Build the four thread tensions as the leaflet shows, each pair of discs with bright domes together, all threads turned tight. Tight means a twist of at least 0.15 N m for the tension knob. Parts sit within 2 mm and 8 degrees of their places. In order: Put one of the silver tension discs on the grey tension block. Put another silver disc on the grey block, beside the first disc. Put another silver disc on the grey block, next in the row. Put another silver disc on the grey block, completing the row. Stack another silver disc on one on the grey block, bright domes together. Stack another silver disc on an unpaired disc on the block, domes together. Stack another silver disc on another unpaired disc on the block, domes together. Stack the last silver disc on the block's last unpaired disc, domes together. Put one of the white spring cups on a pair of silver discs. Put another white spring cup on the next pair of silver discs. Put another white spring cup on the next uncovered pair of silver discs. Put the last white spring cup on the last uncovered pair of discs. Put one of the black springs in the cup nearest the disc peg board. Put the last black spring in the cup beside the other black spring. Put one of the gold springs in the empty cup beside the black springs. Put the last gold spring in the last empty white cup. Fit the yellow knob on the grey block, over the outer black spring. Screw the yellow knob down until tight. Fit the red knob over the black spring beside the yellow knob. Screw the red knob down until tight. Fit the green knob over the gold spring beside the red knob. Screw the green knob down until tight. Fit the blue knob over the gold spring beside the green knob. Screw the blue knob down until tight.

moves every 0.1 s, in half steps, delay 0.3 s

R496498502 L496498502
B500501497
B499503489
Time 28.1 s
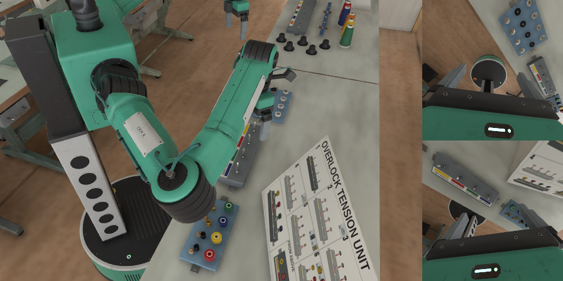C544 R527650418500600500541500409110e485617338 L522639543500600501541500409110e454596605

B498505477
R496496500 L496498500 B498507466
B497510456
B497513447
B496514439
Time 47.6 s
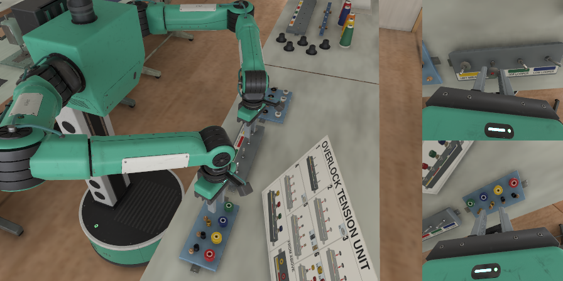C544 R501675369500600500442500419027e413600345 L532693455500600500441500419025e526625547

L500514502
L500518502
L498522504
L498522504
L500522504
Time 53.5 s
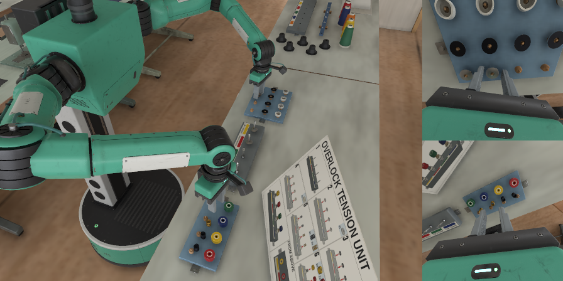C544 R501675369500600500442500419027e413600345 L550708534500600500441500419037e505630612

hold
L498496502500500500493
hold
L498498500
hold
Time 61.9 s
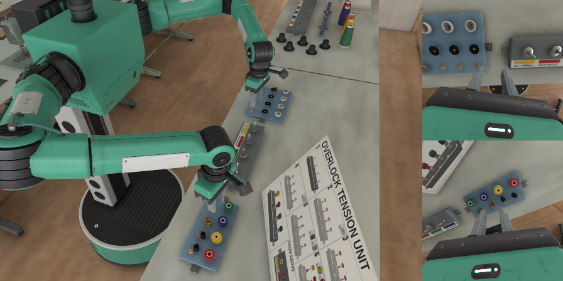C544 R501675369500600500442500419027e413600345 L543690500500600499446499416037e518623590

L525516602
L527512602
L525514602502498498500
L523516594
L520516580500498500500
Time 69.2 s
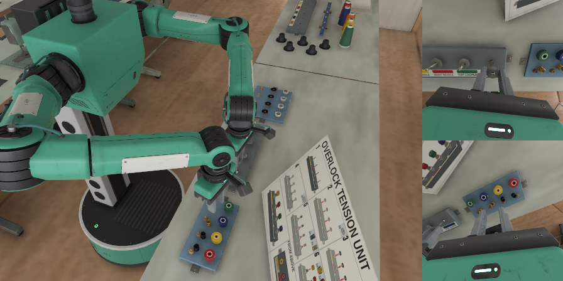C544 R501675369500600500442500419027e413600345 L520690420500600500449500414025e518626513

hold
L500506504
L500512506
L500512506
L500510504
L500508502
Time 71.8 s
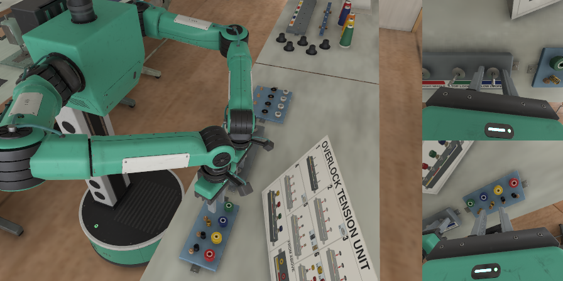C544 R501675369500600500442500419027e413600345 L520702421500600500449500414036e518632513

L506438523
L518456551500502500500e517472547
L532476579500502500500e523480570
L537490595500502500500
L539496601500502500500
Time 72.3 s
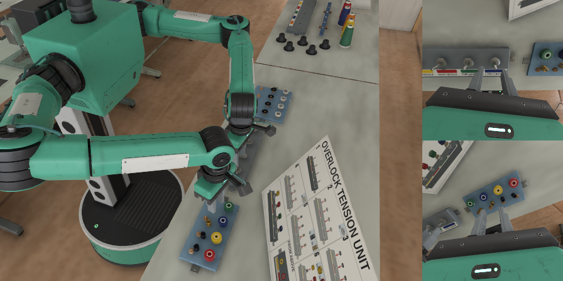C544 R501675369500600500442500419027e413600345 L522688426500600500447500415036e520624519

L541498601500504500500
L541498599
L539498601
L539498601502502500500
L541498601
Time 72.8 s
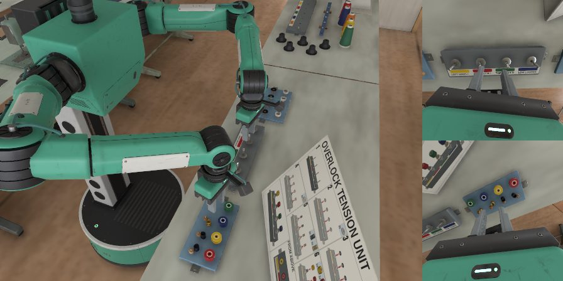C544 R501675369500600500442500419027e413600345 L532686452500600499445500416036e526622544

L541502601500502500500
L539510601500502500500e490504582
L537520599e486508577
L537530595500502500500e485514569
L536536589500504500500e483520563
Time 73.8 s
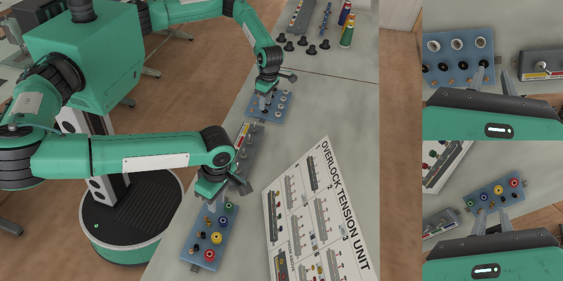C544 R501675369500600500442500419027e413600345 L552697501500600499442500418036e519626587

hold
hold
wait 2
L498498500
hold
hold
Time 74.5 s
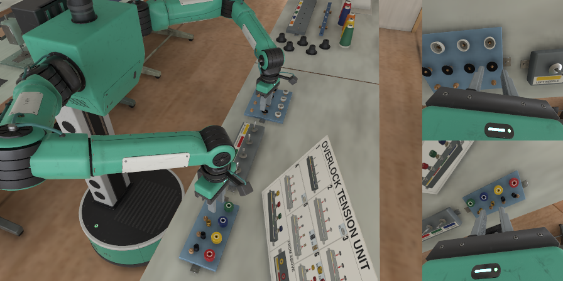C544 R501675369500600500442500419027e413600345 L553700503500600500441500419036e519628588

L498500500
hold
L498502502
L500514502
L500530504
L500534504
L498526502
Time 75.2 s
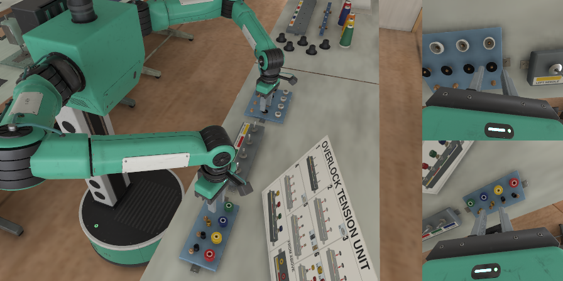C544 R501675369500600500442500419027e413600345 L553701503500600500441500419036e519629588

L498514500
hold
hold
L498498502500500500493
hold
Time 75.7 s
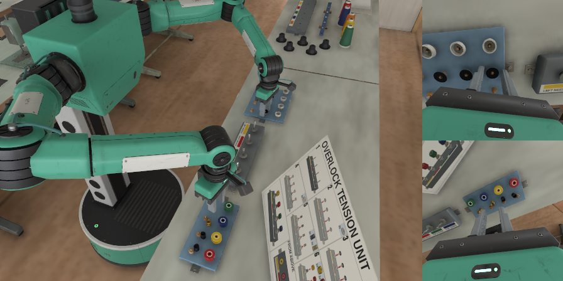C544 R501675369500600500442500419027e413600345 L553708503500600500441500419036e519631587

L498498502500500500493
hold
L500498500500500500493
hold
hold
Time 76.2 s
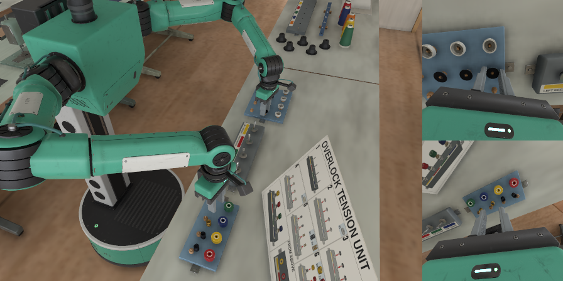C544 R501675369500600500442500419027e413600345 L553708503500600500441500419026e519631587

hold
L498472500
L496444498
L489420483
L480412465
L470428438e515464453
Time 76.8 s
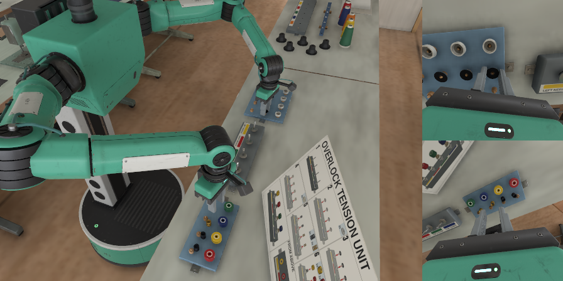C544 R501675369500600500442500419027e413600345 L553704503500600500441500419025e519629588

L462454417
L456478409
L454494409
L460502421
L468508438
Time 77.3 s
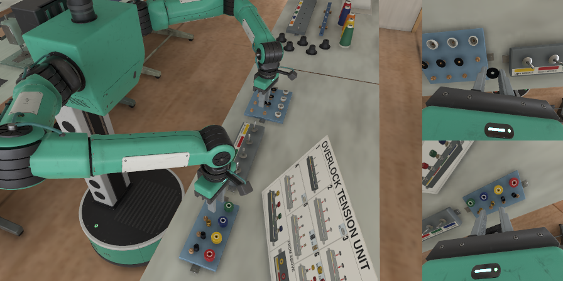C544 R501675369500600500442500419027e413600345 L547687488500600500441500419025e523622575

L480516465
L493520487
L498512500
hold
hold
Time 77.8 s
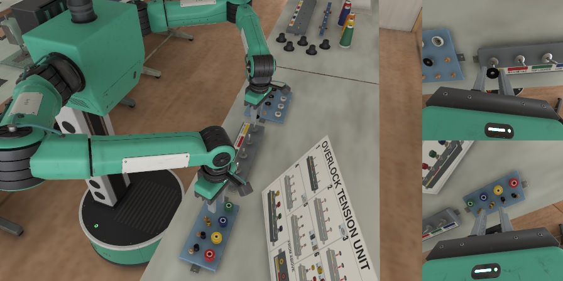C544 R501675369500600500442500419027e413600345 L539689471500600500441500419025e525624562

hold
L498504502
L498510504
L498512504
L500508504
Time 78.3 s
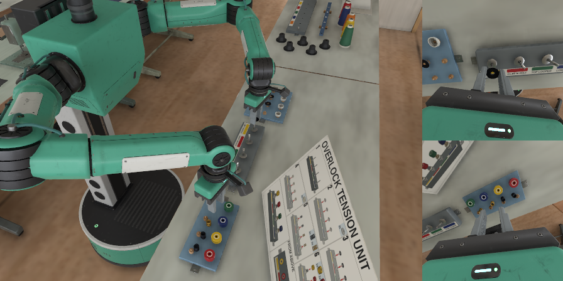C544 R501675369500600500442500419027e413600345 L539691471500600500441500419025e525624562

L500506502
L498508502
L498518502
L498530502
L500530500
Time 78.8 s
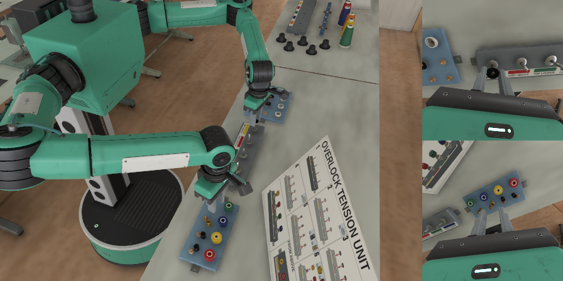C544 R501675369500600500442500419027e413600345 L539693471500600500441500419025e525626562

L498528502
L498520502
L498512502
L498504500
hold
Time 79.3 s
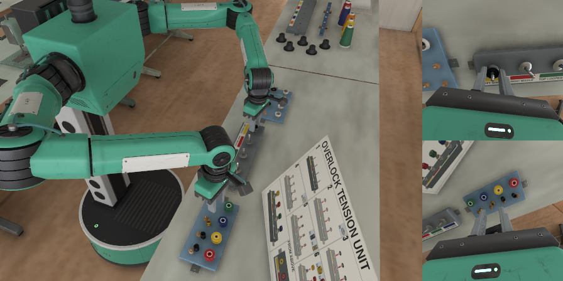C544 R501675369500600500442500419027e413600345 L539701471500600500441500419025e525630562

hold
L498502502500500500512
hold
hold
hold
L498492502
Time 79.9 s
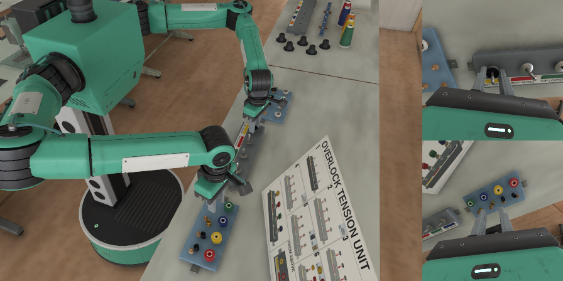C544 R501675369500600500442500419027e413600345 L539702471500600500441500419037e525630562

L500474502
L500454502
Re506500502 L500440502e500466500
L501436508
L510448527
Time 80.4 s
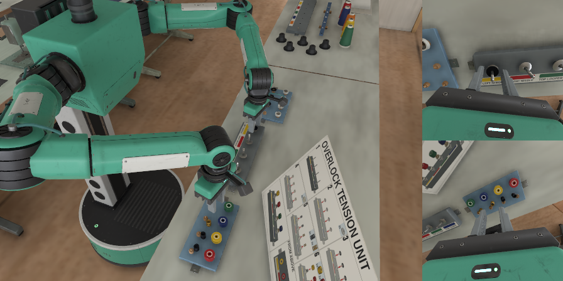C544 R501675369500600500442500419027e413600345 L539697471500600500441500419037e525628562

L520470552
L531494574
L536512587
L538520591
L540522591
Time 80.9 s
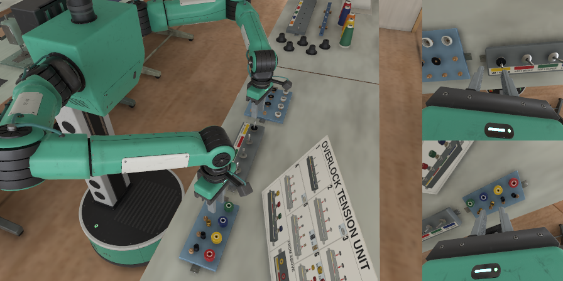C544 R501675369500600500442500419027e413600345 L543687481500600500441500419037e524622572

L538524589
L538524589e478506559
L534524581
L527524568
L517526545
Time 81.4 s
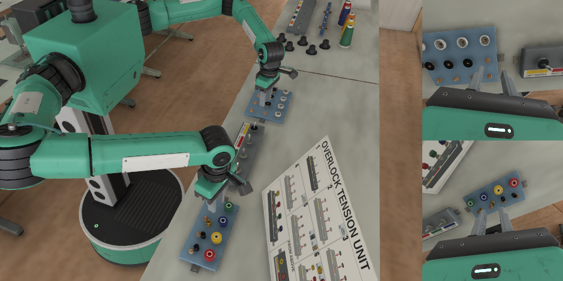C544 R501675369500600500442500419027e413600345 L553694505500600500441500419037e518625590

L508526525
L503514508
L500504502
hold
hold
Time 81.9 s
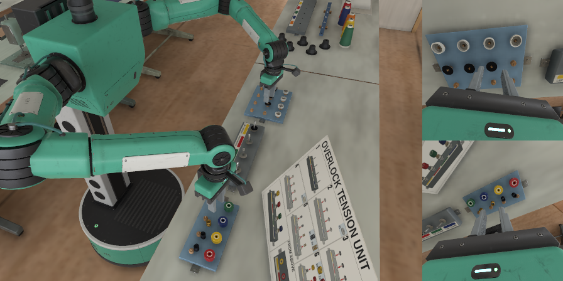C544 R501675369500600500442500419027e413600345 L558700516500600500441500419037e515628597

L496514502
L496530504
L496534504
L498526502
L498514500
hold
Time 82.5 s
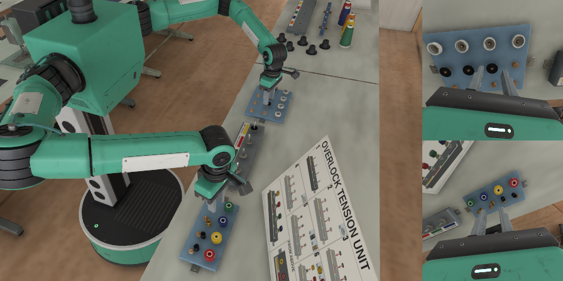C544 R501675369500600500442500419027e413600345 L558704516500600500441500419037e515630596

L498498500
L498498502500500500493
hold
L498498500500500498493
L498498500
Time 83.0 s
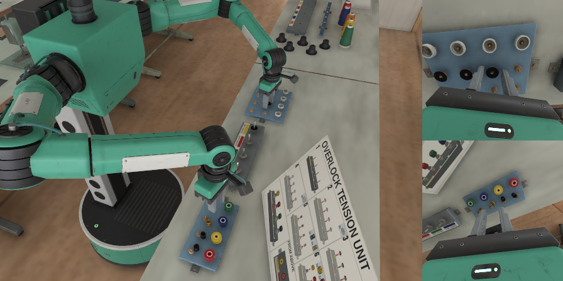C544 R501675369500600500442500419027e413600345 L558707516500600500441500419030e515631596

L498498500500500500493
hold
hold
hold
L498474502
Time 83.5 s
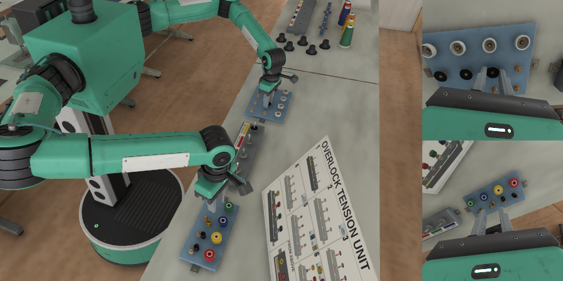C544 R501675369500600500442500419027e413600345 L558707516500600500441500419025e515631596

L498446498
L493422485e504468494
L484416467e510462479
L474428442
L464452421
L460474409
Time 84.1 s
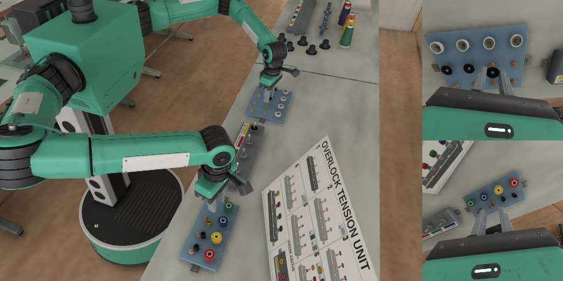C544 R501675369500600500442500419027e413599345 L557695514500600500441500419025e516625595

L457492405
L457498405
L457498405e522500415
L457498405e518496411
L457498405
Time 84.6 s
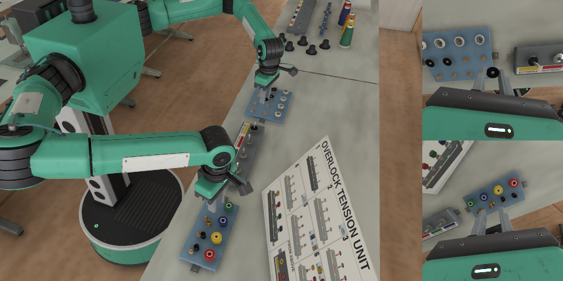C544 R501675369500600500442500419027e413600345 L548687491500600501441500419025e522622578

L459500407
L460498411
L465504425
L474508444
L484514469
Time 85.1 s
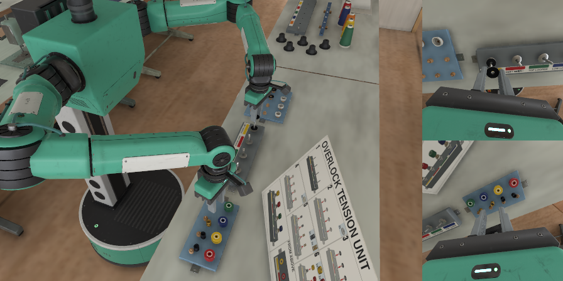C544 R501675369500600500442500419027e413599345 L537687465500600501441500419025e526622554

L493518489
L498514502
hold
hold
hold
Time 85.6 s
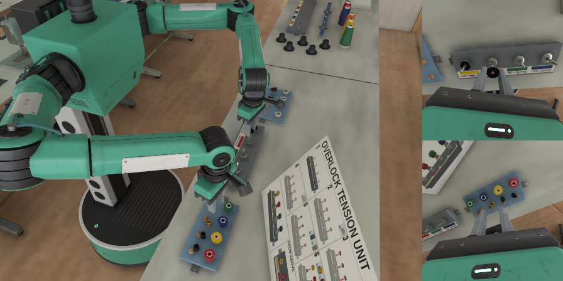C544 R501675369500600500442500419027e413599345 L532690454500600500441500419025e526625546

hold
hold
L500498504
hold
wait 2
L498502504
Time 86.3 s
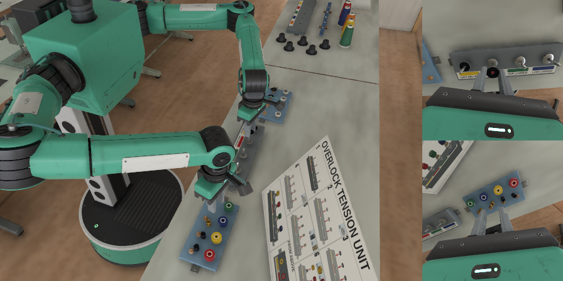C544 R501675369500600500442500419027e413600345 L532691455500600500441500419025e526625546

L498506504
L498508504
L498506504
L498506502
L500508502
L500518502
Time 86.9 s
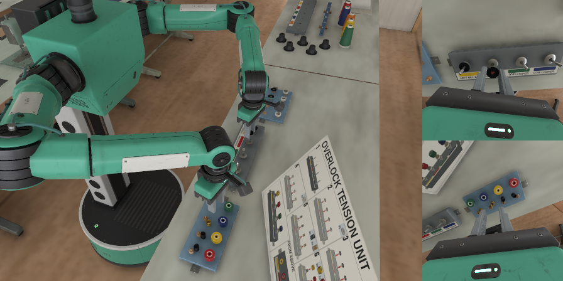C544 R501675369500600500442500419027e413600345 L532692455500600500441500419025e526625547

L498526502
L498528502
L498526502
L500520504
L500512504
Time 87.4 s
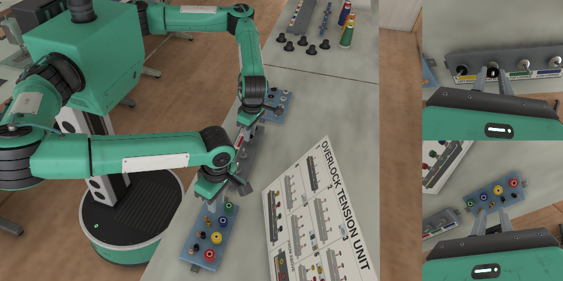C544 R501675369500600500442500419027e413600345 L532698455500600500441500419025e526628546

L500506502
L498502502
hold
hold
hold
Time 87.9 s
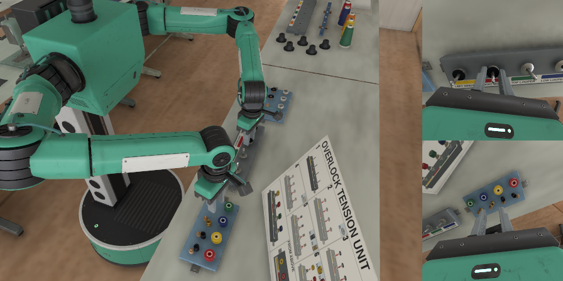C544 R501675369500600500442500419027e413599345 L532702455500600500441500419025e526630546

L498498502500500500512
hold
hold
hold
L500494502
L500472502
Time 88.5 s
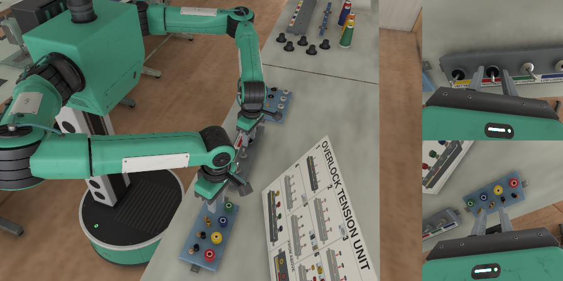C544 R501675369500600500442500419027e413600345 L532702455500600500441500419037e526630546

L500450504e502472504
Re506500502 L499438508e500464506
L503438514
L517454543
L531472576
L539488595
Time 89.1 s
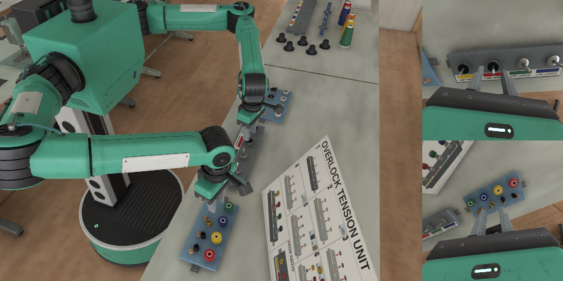C544 R501675369500600500442500419027e413599345 L532691455500600500441500419037e526623548

L541498601
L541506601
L539510599500500500500
L539514599e483506575
L541518599e479504575
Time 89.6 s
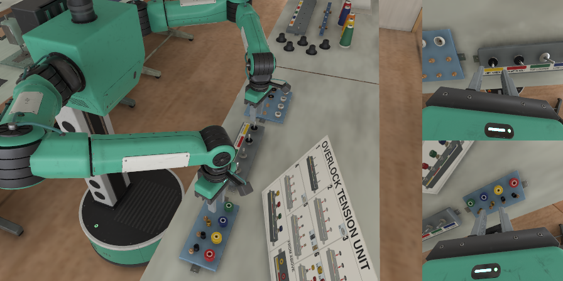C544 R501675369500600500442500419027e413599345 L541687477500600500441500419037e524623570

L539518599e477506569
L539518599
L539516597
L539518597
L536520589
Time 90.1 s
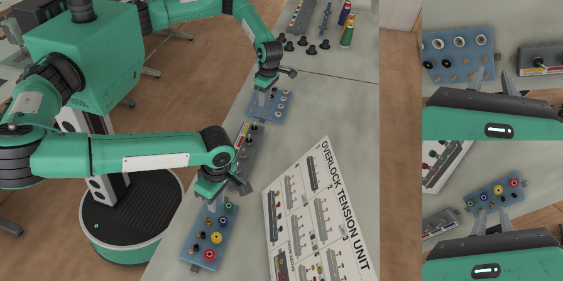C544 R501675369500600500442500419027e413600345 L552691504500600500441500419037e518624591

L531520576
L520524554
L512524531
L503514510
L500504502
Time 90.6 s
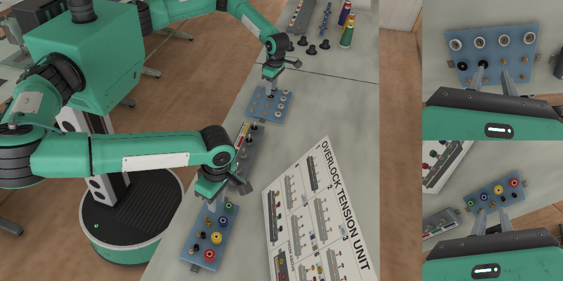C544 R501675369500600500442500419027e413600345 L562697527500600500441500419037e511628604

hold
hold
hold
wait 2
L496496498
hold
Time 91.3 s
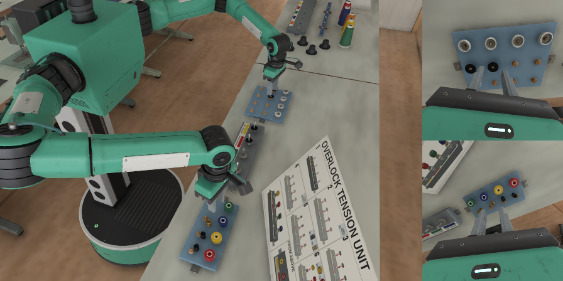C544 R501675369500600500442500419027e413600345 L563700529500600500441500419037e511628604

L498498498
hold
hold
L498516502e502500496
L496532502
L496534502
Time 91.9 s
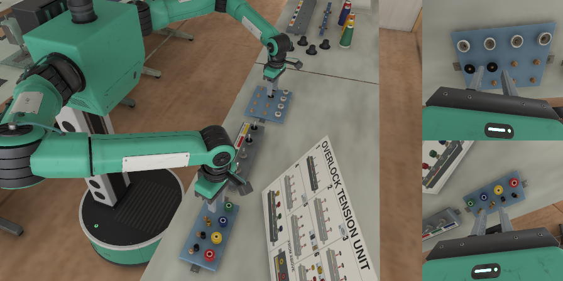C544 R501675369500600500442500419027e413600345 L563700529500600500441500419037e511628604

L498528502
L498514502
L498504500
hold
L498498500500500500493
